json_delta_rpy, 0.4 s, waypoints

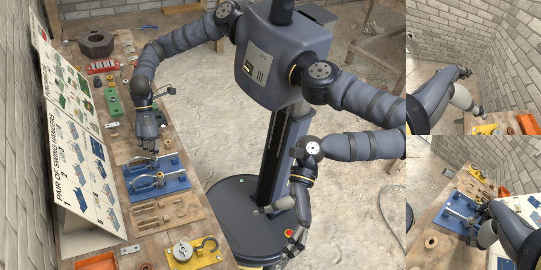R 487 -56 80, 0 0 -100, 29 96 0, 15, tips 16 25 107, 17 68 108, 6 44 74, -10 40 66, -22 40 58. L 448 484 246, 78 -13 -61, -4 -99 16, 96, tips 15 12 123, 21 -106 124, 4 -106 125, -13 -107 122, -28 -104 102. Base. Camera 864 797 1025, -41 -60 -69, -84 54 3

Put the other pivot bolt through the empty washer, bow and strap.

{"right": {"position": {"x": -63.2, "y": -73.9, "z": 2.5}, "rotation": {"roll": -0.2, "pitch": 0.3, "yaw": 3.1}, "grip": 0.17, "thumb": {"thumb_x": 0.3, "thumb_y": -0.7, "thumb_z": -0.3}, "index": {"index_x": 0.0, "index_y": 0.1, "index_z": -0.2}, "middle": {"middle_x": 0.0, "middle_y": -0.7, "middle_z": -0.2}, "ring": {"ring_x": 0.0, "ring_y": -0.1, "ring_z": -0.7}, "little": {"little_x": 0.9, "little_y": -1.0, "little_z": 1.4}}, "left": {"position": {"x": -0.7, "y": -1.0, "z": 0.8}, "rotation": {"roll": 0.1, "pitch": 0.0, "yaw": 0.0}}, "base": {"forward": 0.2, "left": 0.0, "turn_left": 0.0}}
